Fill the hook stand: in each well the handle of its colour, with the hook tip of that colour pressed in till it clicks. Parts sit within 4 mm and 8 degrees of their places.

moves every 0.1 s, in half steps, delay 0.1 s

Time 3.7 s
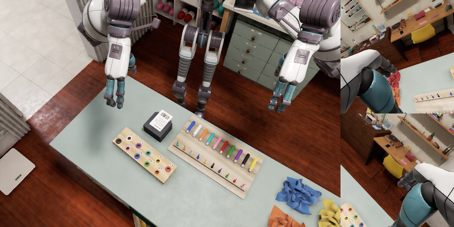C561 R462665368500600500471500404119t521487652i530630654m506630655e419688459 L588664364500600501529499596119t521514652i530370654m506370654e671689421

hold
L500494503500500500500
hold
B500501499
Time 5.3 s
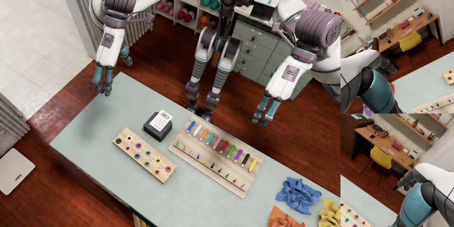C561 R453664383500600500449500414119t521487652i530630654m506630655e432688481 L575664350500600501550499587119t521514652i530370654m506370654e669689385

B500538457
B500537458
B500535459
B500533462
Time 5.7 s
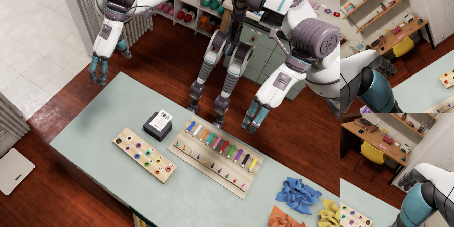C561 R450664391500600500439500421119t521487652i530630654m506630655e441688491 L566664343500600501560499580119t521514652i530370654m506370654e664689367

B500531466
B499527470
B499523474
B499518479
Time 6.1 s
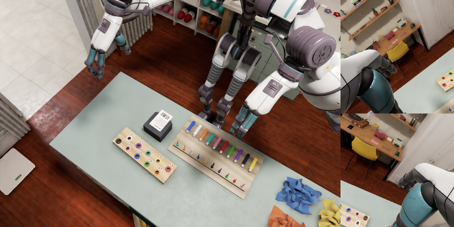C561 R449664397500600500432500427119t521487652i530630654m506630655e449688498 L560664339500600501567499574119t521514652i530370654m506370654e659689355

B500513485
B500508490
hold
hold
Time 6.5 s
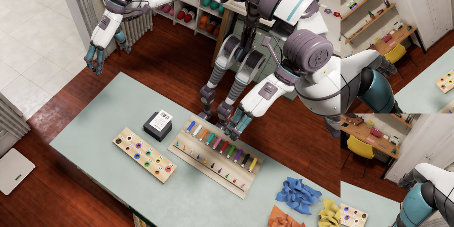C561 R448664400500600500430500429119t521487652i530630654m506630655e451688500 L557664338500600501570499572119t521514652i530370654m506370654e657689350

hold
hold
hold
hold
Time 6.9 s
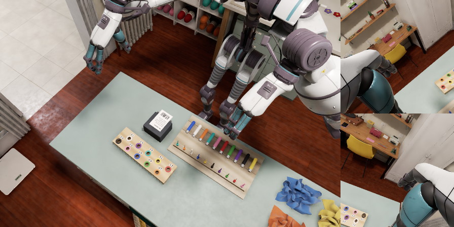C561 R448664400500600500430500429119t521487652i530630654m506630655e451688500 L557664339500600501570499572119t521514652i530370654m506370654e657689350

hold
Li499500500m500508500
Li496500500m500532494
Li493500499m501561471
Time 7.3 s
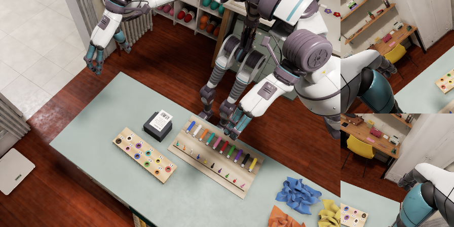C561 R448664400500600500430500429119t521487652i530630654m506630655e451688500 L557664338500600501570499572116t521514652i528371654m506383654e657689350

Li493500499m502562446
Lm502537453
Lm501513474
Lm501503491
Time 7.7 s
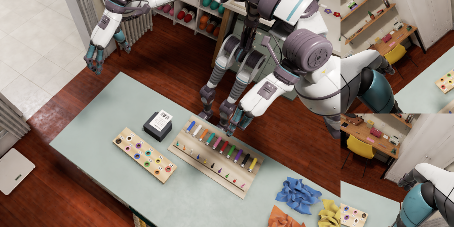C561 R448664400500600500430500429119t521487652i530630654m506630655e451688500 L557664338500600501570499572086t521514652i522371653m508444600e657689350

Lm501501493
hold
hold
hold
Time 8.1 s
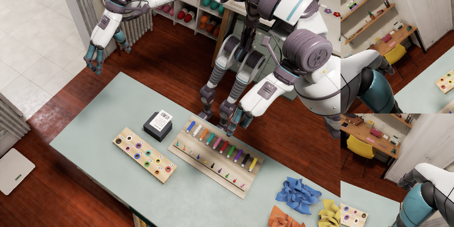C561 R448664400500600500430500429119t521487652i530630654m506630655e451688500 L557664338500600501570499572085t521514652i522371653m509445593e657689350

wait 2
R484500515500502500500e488488527 L501510502502504499500t500497501i500510502e514500502
R463500534500504500500e477472558 L504522505503508500500t500493501i500514502e532498506
R435498560500512500500e466450600 L506544511506514501500t500491501i500515501e563496513
R418496578500520500500e463428626 L509564518511520501500t500490500i500511500e583494519
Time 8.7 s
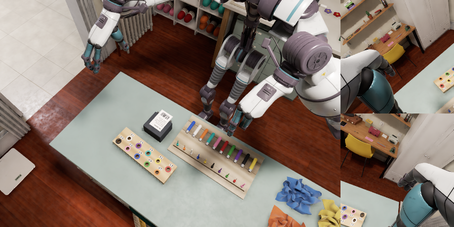C561 R441665406500600500427500431119t521487652i530630654m506630655e447682511 L558668339500600503573498568071t522507653i522385655m509445593e664688351

R409496588499524498500e472438625 L514588522516528501500t500490500i500510500e588510526
R412498585499524498500e484472598 L515606523518534501500t500489500i500510500e582530531
R427502566500516500500e493496566 L514618522520536503500t500489500i500511500
R449502542500508500500e496502544 L513622520520536503500t500489500i500511500
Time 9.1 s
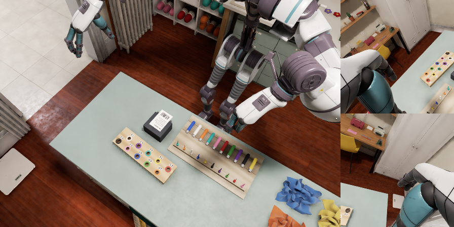C561 R424664423500600500418500443119t521487652i530630654m506630655e443675532 L561689345502599514587491549051t522494653i522398654m509445593e680692357

R472500519 L515622519521538501500t500489500i500511500
L515620523521538501500t500489500i501511500
L515618523521538501500t500489500i501511500
L515620523520538503500t500490500i501511500
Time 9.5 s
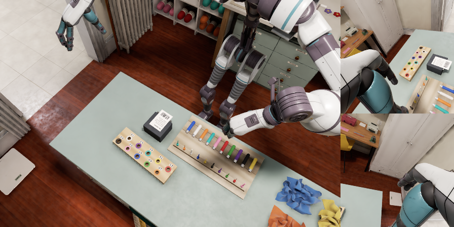C561 R420664425500600500417500444119t521487652i530630654m506630655e443675534 L564710349506597525596487526033t522482653i522410655m509445593e689699363

L514622525520538503500t500490500i501510500
L514620525521536501500t500490500i501504500
L513618523520536500500t500490500i500503500
L513618523518536501500t500499500i500502500
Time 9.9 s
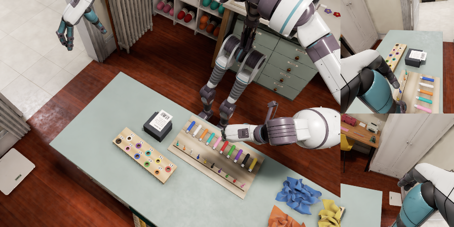C561 R420664426500600500417500444119t521487652i530630654m506630655e443675534 L568738356514592537599487494015t522468653i523420655m509445593e690709366

L512620526518538501500t501492498i502512497m500500498
L512620526518538501500t500499500i500501500m499500500
L512618526518536501500t500496500m500500501
L511614524517534499500t499501500i499497501m500500501e460554510
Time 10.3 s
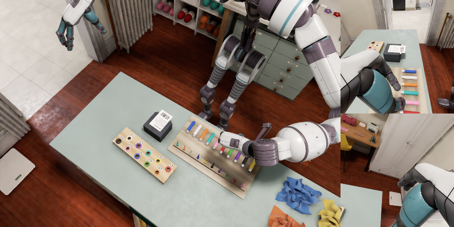C561 R420664426500600500417500444119t521487652i530630654m506630655e443675534 L571763362524587544594491467009t522464653i524424654m508445593e685722369

L510600520514532499500t500491498i501508498m500500498e460546508
L508578517513526500500t500500501i500498500m500501500
L505554514507518500500t500499500i500499500
L503534508504510499500t500502501i499494501m500500501
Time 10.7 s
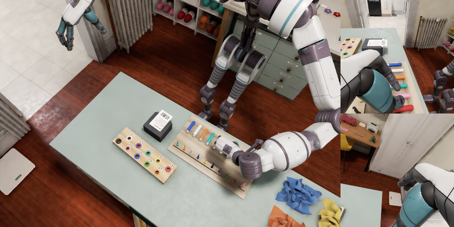C561 R420664425500600500417500444119t521487652i530630654m506630655e443675534 L573779365531582547587496450005t522461653i524426654m509446592e678730371

R501498502 L501514504t500501500
L501506502500502500500
hold
hold
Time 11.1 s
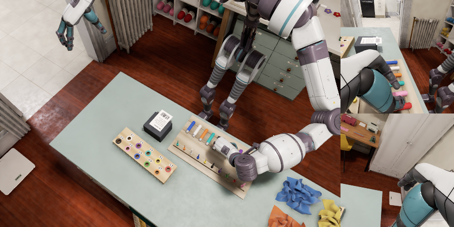C561 R420664426500600500417500444119t521487652i530630654m506630655e443675534 L574782366533582547585496447008t521462653i523422654m509446593e676731371

hold
Le502488493
Le505468484
Le505454476
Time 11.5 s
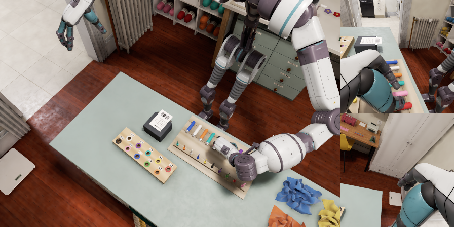C561 R420664426500600500417500444119t521487652i530630654m506630655e443675534 L573782366533582547585496447008t521462653i523422654m509446593e677728369

Le505452476
Le505454476
Le503456478
Le501456479
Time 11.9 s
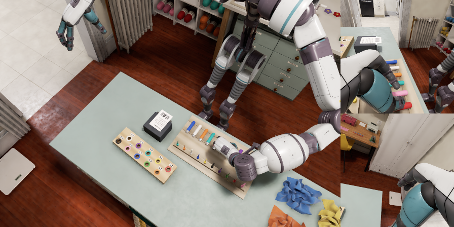C561 R420664426500600500417500444119t521487652i530630654m506630655e443675534 L574782366534582546585495447008t521462653i523422654m509446593e678719365

L498498501e498458481
Le498458484
Le495460484
Le495462484
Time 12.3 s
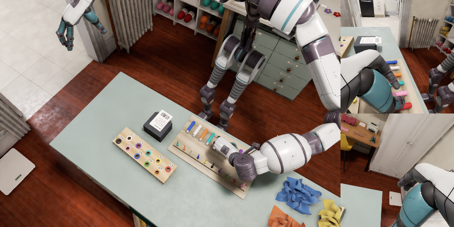C561 R420664426500600500417500444119t521487652i530630654m506630655e443674535 L573782366533582546585496447008t521462653i523422654m509446593e677710361

L500502500502500499500e495464484
L500500500e493464485
Le495462486
Le493462488
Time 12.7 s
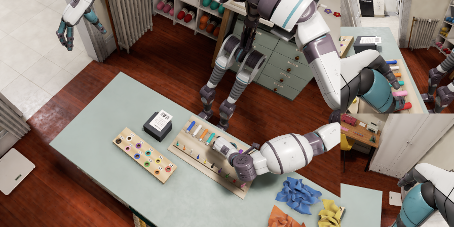C561 R420664425500600500417500444119t521487652i530630654m506630655e443674534 L573782366534582547585495447008t521462653i523422654m509446593e676703358

Le491464489
Le491464489
L498500501e491464489
Le493474490
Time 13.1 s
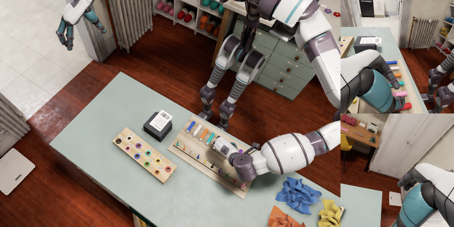C561 R420664426500600500417500444119t521487652i530630654m506630655e443675535 L574782366534582547585495447008t521462653i523422654m509446593e674695355

hold
hold
L502500499
hold
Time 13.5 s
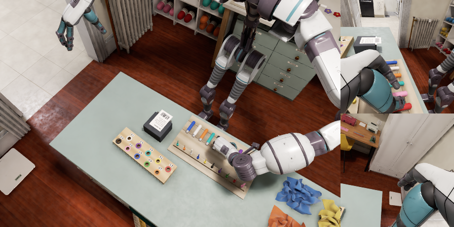C561 R420664426500600500417500444119t521487652i530630654m506630655e443675534 L574782366534582547585495447008t521462653i523422654m509446593e673694355

hold
L500514500
L500532500
L503554500
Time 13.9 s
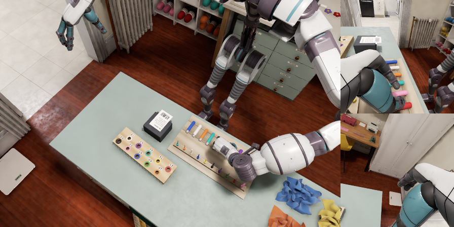C561 R420664426500600500417500444119t521487652i530630654m506630655e443675534 L574787366534582547585495447008t521462653i523422654m509446593e672695355

L503566500e483524501
L503562500e483520501
L500544500
L500522500
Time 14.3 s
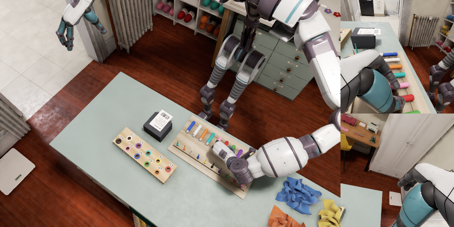C561 R420664425500600500417500444119t521487652i530630654m506630655e443674534 L574797366534582547585495447008t521462653i523422654m509446593e669700355

hold
hold
hold
hold
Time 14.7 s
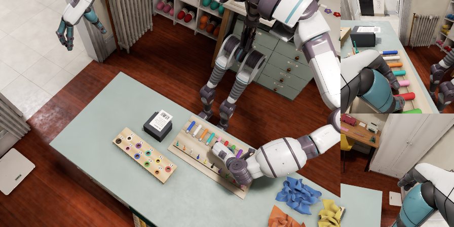C561 R420664426500600500417500444119t521487652i530630654m506630655e443675534 L574798366534582547585495447008t521462653i523422654m509446593e669700355

hold
L498510501
L497520502
L498528504
L498526501
L500524500
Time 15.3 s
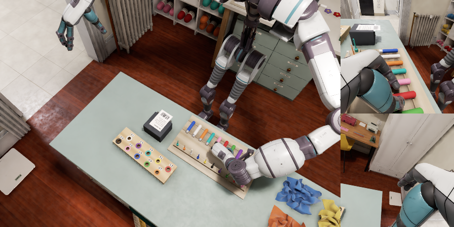C561 R420664426500600500417500444119t521487652i530630654m506630655e443675534 L574802366534582547585495447008t521462653i523422654m509446593e667703355

L500520500t500499500
L500512500t500496500i500503500
L500506500
Lt500496500
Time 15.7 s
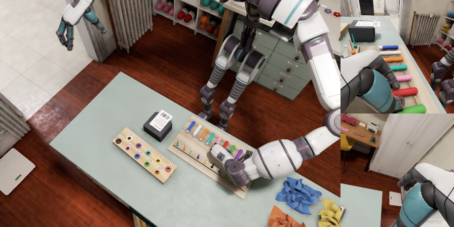C561 R420664426500600500417500444119t521487652i530630654m506630655e443674534 L574806366534582547585495447005t522460653i524423654m509446593e666704356

Lt499496500i500503500
Lt499499500i500501500
Lt500496499i501503499m500500499
L500500500t500493498i501507498m500501496
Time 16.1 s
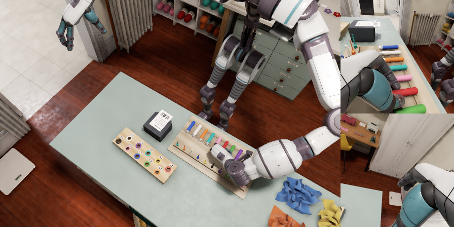C561 R420664426500600500417500444119t521487652i530630654m506630655e443675534 L574805366534582547585495447004t522459653i524425655m509446593e666704355

L498480501t500491497i501508498
L494458499t500491497i501508498m500500496e510476497
L476436488496496501500t501494499i501505499m500500496e504466492
L454430480489490499500t501497499i501503499m500500496e495464491
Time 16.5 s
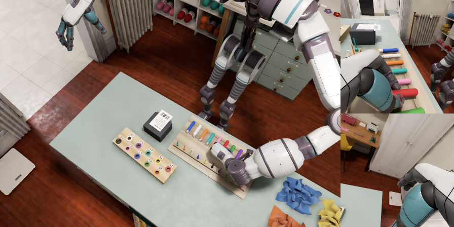C561 R420664426500600500417500444119t521487652i530630654m506630655e443674534 L572798365533582546585495448002t521458653i524426655m509446587e667700355

L439436476478480494500i500503499m500500496e497458490
L435444474465472491500
L439454479459466489500t501496499m500499498
L444460483453462488500t501495499i501504499
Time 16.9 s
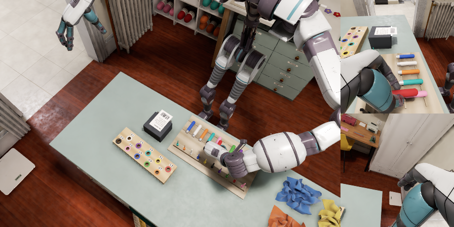C561 R420664426500600500417500444119t521487652i530630654m506630655e443675534 L557786359531590530593477471003t522459653i524426654m509445583e667691353

L446468486451462489500t501494499i501505499m500499498
L445472487451462489500t501493498i501506498m500499497
L442476487451462489500t501492498i501507498
L439478483449462489500t501492498i501508498m500500498
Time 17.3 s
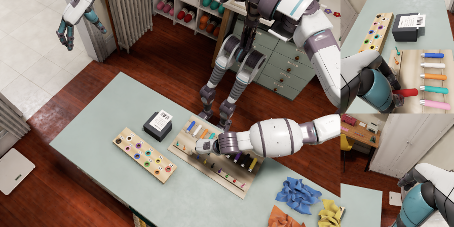C561 R420664426500600500417500444119t521487652i530630654m506630655e443674535 L548781356534594511594466502002t522458653i524426654m509444581e661683350

L439482483449462489500m500500498
L437484483450462488500t501492498e402484487
L437488483449462486500e384488490
L434490483447462487500e371496496
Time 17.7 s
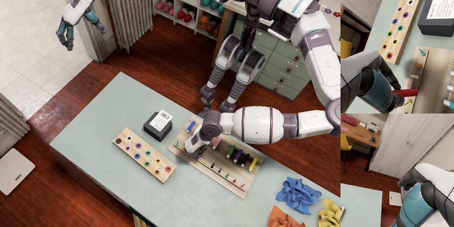C561 R420664426500600500417500444119t521487652i530630654m506630655e443674534 L534777350543589487583466544002t522458653i524426655m509444579e642679348

L434494483447462487500e361504506
L434498483449462486500e353510515
L434502483451464485500e345514525
L434510483451464485500e342524538
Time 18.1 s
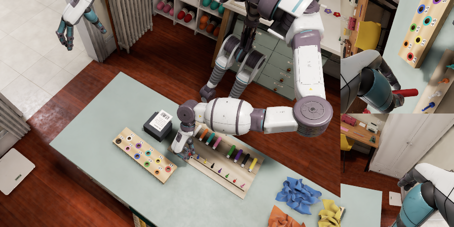C561 R420664426500600500417500444119t521487652i530630654m506630655e443674534 L522776346554579473567478571002t522458653i524426655m509444579e614681350

L430512481451464485500e341532552
L421514480452466487500e343538565
L416526479460472488500e350548574
L416538479470478490500e368554578
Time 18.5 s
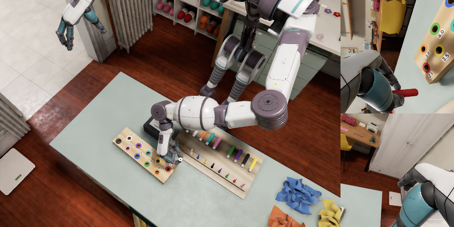C561 R420665426500600500417500444119t521487652i530630654m506630655e443675534 L505779341570563465544500590002t522458653i524426655m509444579e583688362

L434538483481488495500
L461534489
L486524495
hold
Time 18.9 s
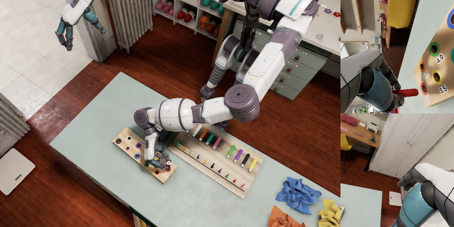C561 R420664426500600500417500444119t521487652i530630654m506630655e443675534 L497784339572560465541505591002t522458653i524426655m509444579e570696372

Lt502493498i501506498
Lt502496499i500503499
Lt502497499m500501502
Li500503499m500501503
